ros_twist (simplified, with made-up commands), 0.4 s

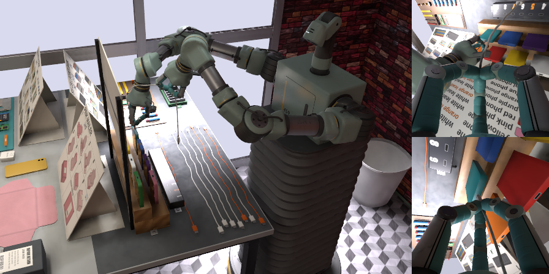R 585 -357 198, 21 -7 -98, 91 -34 22, 0, tips 0 -5 146, 8 4 147, -8 4 147. L 509 -207 398, 12 -56 -82, -23 79 -57, 0, tips 0 7 134, 8 -4 134, -6 -4 134. Base. Camera 1031 943 1116, -41 -70 -59, -87 49 3

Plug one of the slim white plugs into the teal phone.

right_twist: {linear: {x: -0.010, y: 0.002, z: -0.021}, angular: {x: -0.01, y: 0.00, z: 0.00}}
right_gripper: {position: 0.000}
right_thumb: {thumb_x: 0.000, thumb_y: 0.000, thumb_z: 0.000}
right_index: {index_x: 0.000, index_y: 0.000, index_z: 0.000}
right_middle: {middle_x: 0.000, middle_y: 0.000, middle_z: 0.000}
left_twist: {linear: {x: 0.000, y: 0.000, z: 0.000}, angular: {x: 0.00, y: 0.00, z: 0.00}}
left_gripper: {position: 0.000}
left_thumb: {thumb_x: 0.000, thumb_y: 0.000, thumb_z: 0.000}
left_index: {index_x: 0.000, index_y: 0.000, index_z: 0.000}
left_middle: {middle_x: 0.000, middle_y: 0.000, middle_z: 0.000}
cmd_vel: {linear: {x: 0.000, y: 0.000}, angular: {z: 0.000}}
